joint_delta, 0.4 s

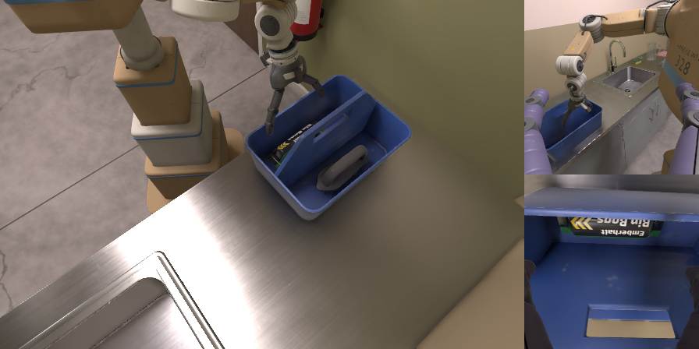R joints 92 26 -120 90 -70 -16 119, 445 -316 150, 20 -26 -94, 81 59 1, 126, tips 0 -84 140, 0 83 141. L joints 46 45 -16 119 -61 40 160, 307 105 520, -17 -98 -7, -98 17 -6, 126, tips 0 75 146, 0 -74 147. Torso joints 742. Camera 358 -795 793, -1 44 -90, 100 -5 -3

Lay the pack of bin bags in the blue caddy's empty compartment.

R658474480629444616620500t500500500i500500500 L498500500500500499498500 T502
